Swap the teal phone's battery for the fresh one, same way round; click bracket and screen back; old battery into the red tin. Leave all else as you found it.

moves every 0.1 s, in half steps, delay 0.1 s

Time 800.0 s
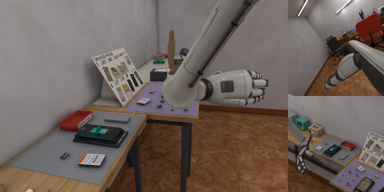C520 R577554416540530587592485463137t521485675i530648677m506649678r482650673l460647646e568461331

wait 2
R499500502
R496502505497498503500
R492506509495494503500
R490508512493492505500
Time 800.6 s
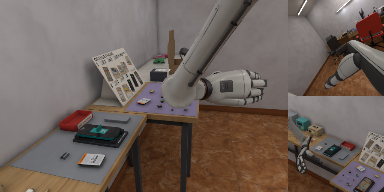C520 R576554417538532587592486464137t521485675i530648677m506649678r482650673l460647646e568461331

R486508514493492505500
R480510518491490505500
R475512524488486506500
R470512527487482507500
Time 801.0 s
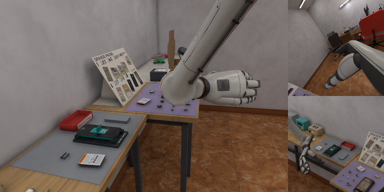C520 R572557420531539587595487472137t521484675i530648677m506649678r482650673l460647646e569461330

R463512529485480509500
R458512530484478507500
R448510532484474507500
R441508534482468506500
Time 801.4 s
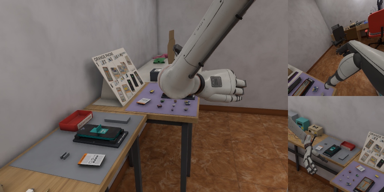C520 R562561427516549586599489488137t521484675i530649677m506649678r482650673l460647646e571460329

R433504535482464503500
R427502533483460502500
R419498532483456502500
R415494529483454499500
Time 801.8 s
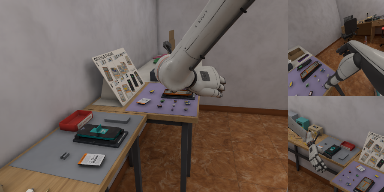C520 R545563435492560579598491517137t521484675i530649677m506649678r482650673l460647646e573459327

R410488522485450496500
R404482517488446493500
R400478509489442491500
R403476501492442488500
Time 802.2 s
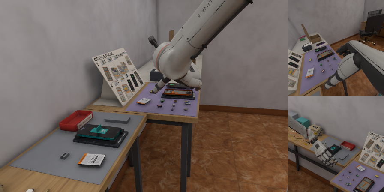C520 R522561439467569564584491553137t521484675i530649677m506649678r482650673l460647646e576457325

R404470494496440486500
R405466487498438483500
R410464478501438483500
R412462469504436480500
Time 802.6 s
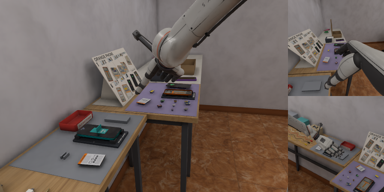C520 R500556436452577543551484585137t521484675i530649677m506649678r482650673l460647646e580456322

R421462461508438478500
R429462458511438478500
R440466454512440479500
R447466451512440479500
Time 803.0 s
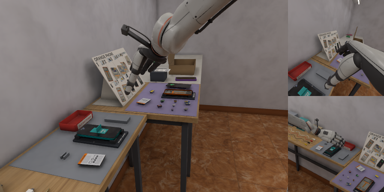C520 R483549427451584525503473596137t521484675i530649677m506649678r482650673l460647646e583455319

R456466449515444479500
R465468448516446480500
R470472448516448480500
R478474451516452480500
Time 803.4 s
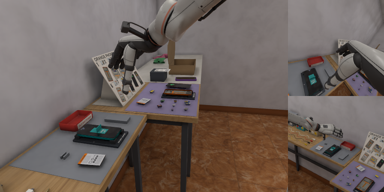C520 R474543415458589516458465584137t521484675i530649677m506649678r482650673l460647646e587454316

R484474453517454483500
R490476456515456484500
R494482459514460486500
R499484463514464486500
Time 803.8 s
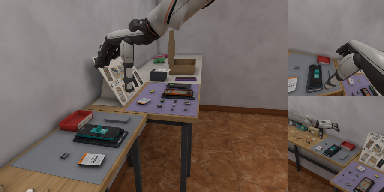C520 R471539405465593515428464559137t521484675i530649677m506649678r482650673l460647646e589454314

R501486467513468487500
R504488470512472489500
R505492475509476492500
R505494481508480494500
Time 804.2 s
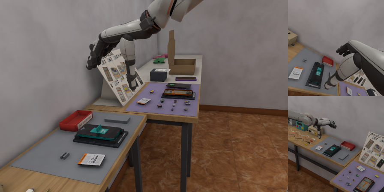C520 R471537398471594518414466537137t521484675i530649677m506649678r482650673l460647646e591453312

R504494485505484494500
R504494488504488495500
R504496493503492497500
hold
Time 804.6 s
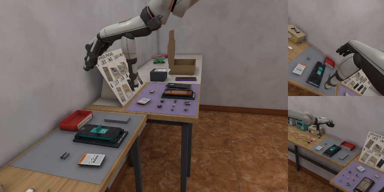C520 R472536395473594519409468525137t521484675i530649677m506649678r482650673l460647646e592453311

hold
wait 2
R504498498
hold
hold
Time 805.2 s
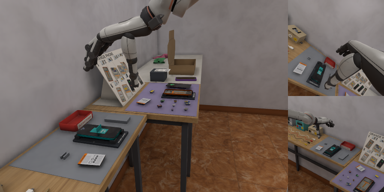C520 R472536395473594519408469525137t521484675i530649677m506649678r482650673l460647646e592453311

hold
R497500503t500505501i500495501m500495500r500495500l500497502
R491500508498500499500t500510501i500490501m500489500r500489500l500492504
R484504510498500496500t500511501i500488501m500488500r500488500l500492504
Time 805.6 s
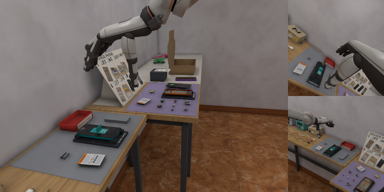C520 R472536395473594519408469525137t521487676i530645678m506647678r482647673l460645647e592453311

R480506515497500495500t500512500i500488500m500488500r500488500l500494503
R475510518495500493500t500512500i500489500m500488500r500488500l500496502
R470510524494500492500t500512500i500489500m500488500r500488500l501496502
R463516527492498491500t500513500i500489500m500488500r500488500l501494503
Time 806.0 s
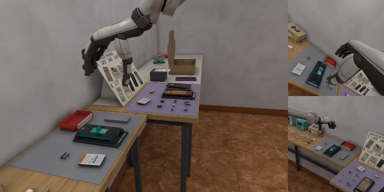C520 R467538399478596515407475526106t522503677i530629678m506630678r482631673l460637651e586454316

R460520530492498488500t500512500i500489500m500488500r500488500l501493503
R460524530492500488500t500511500i500489500m500488500r500488500l500491503
R462524528490502487500t500510500i500489500m500488500r500488500l500491502
R465524523492502488500t500510500i500488500m500488500r500488500l500489501
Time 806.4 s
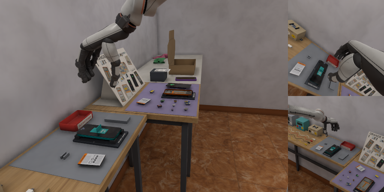C520 R458544405488599508405486526077t522517677i530615678m506615678r482615673l461628655e575458327

R472522518493500489500t500509500i500488500m500488500r500488500l500488500
R480518515495500493500t500509500i500487500m500488500r500488500l500489500
R486514511495500496500t500509500i500487500m500488500r500488500l500489500
R492510506497500497500t500509500i500487500m500488500r500488500l500489500
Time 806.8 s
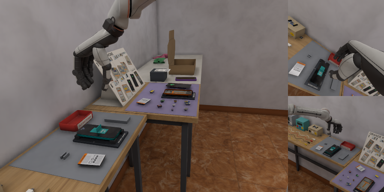C520 R453549409496600502404496527050t521528677i530600678m506600678r482600673l461613655e565464335

R496508505500500497500t500510500i500492500m500488500r500489500l500489500
Rt500510500i500493500m500495500r500495500l500489500
Rt500511500m500496500r500496500l500488500
Rt500503499i500495499m500498499l500490500
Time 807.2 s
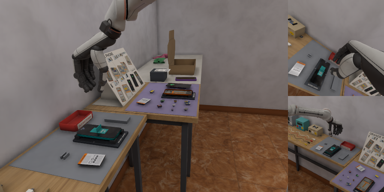C520 R452551410498600501404498527027t522540677i530588679m506588678r482589673l461599655e562466338

Rt501515495i500490497m500494498l500493500
R502500501t500502500i500500499m500499500l500498500
R502506501t500509498i500496499m500498500l500499500e499510502
R501520498t501517495i499493498m500496499e499524502
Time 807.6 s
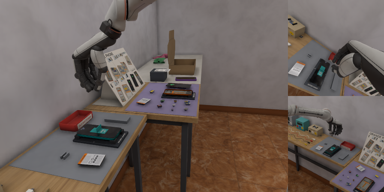C520 R452551410498600501404498527013t522550675i530583677m506585677r482587673l461590655e562466338

R503536497t500496501i500503501m500501500e499538502
R501546498t499492503m500503501e499544502
R503550500e497544503
R503548500e497544503
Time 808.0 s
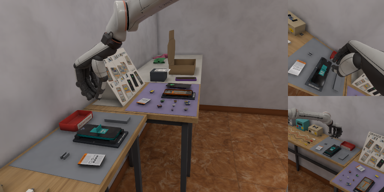C520 R451560410498600501404498527015t521549676i530585678m506585678r482587673l461590655e562473338

R503538500e499542502
R503534500t500499500e499542502
R503538500e499542502
R500540500e499542502
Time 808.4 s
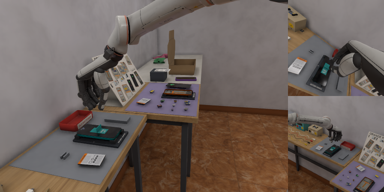C520 R452570410498600501404498527018t521547676i530586678m506586678r482587673l461590655e562483338

R501534498e499542502
R501522498e500536500
hold
hold
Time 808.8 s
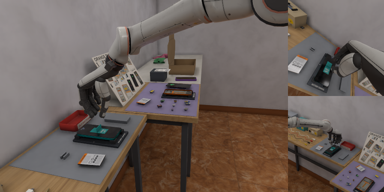C520 R451576410498600501404498527019t521547676i530586678m506586678r482587673l461590655e562491338

hold
hold
R503500500
R503502500
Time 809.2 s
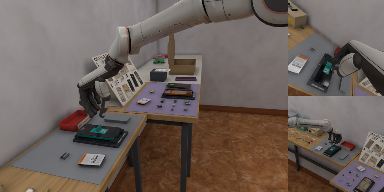C520 R451576410498600501404498527019t521547676i530586678m506586678r482587673l461590655e562492338

R503508497
R501520496499498502500
R501532496
R504542498
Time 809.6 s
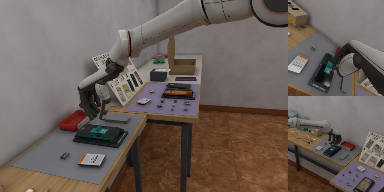C520 R451578409498600501404498527019t521547676i530586678m506586678r482587673l461590655e562492338

R503544497
R501538498
R503530500
R503518500500500500500
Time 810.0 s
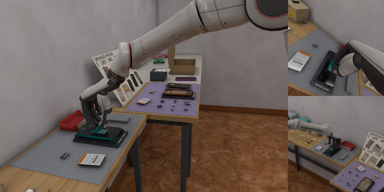C520 R452589409498600500404498526019t521546676i530586678m506586678r482587673l461590655e560493339

hold
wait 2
Rt500503500i500497500m500496500r500496500l500496500
Rt500504500i500496500m500495500r500495500l500495500
Ri500496500m500495500r500495500l500494500
